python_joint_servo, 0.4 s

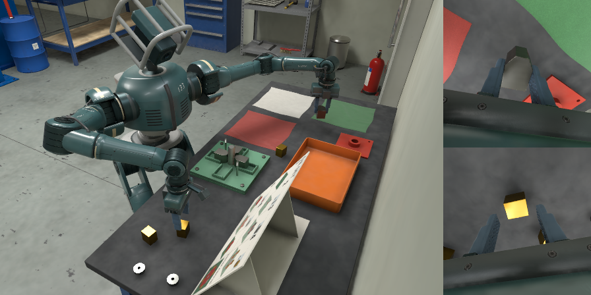R joints 115 34 -118 93 -70 76 12, 495 -174 70, 0 -1 -100, 63 -78 1, 56. L joints 104 92 -91 78 -93 103 -57, 335 634 94, 0 0 -100, 67 74 0, 36. Torso joints 312. Base. Camera 1116 -477 819, -66 48 -58, 59 81 -1
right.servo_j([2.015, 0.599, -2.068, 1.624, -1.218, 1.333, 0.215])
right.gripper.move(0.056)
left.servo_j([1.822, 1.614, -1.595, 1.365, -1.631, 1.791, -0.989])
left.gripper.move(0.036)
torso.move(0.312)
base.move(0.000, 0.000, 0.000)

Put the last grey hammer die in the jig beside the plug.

right.servo_j([2.015, 0.601, -2.068, 1.625, -1.218, 1.332, 0.215])
left.servo_j([1.831, 1.651, -1.519, 1.675, -1.566, 1.885, -0.774])
left.gripper.move(0.000)
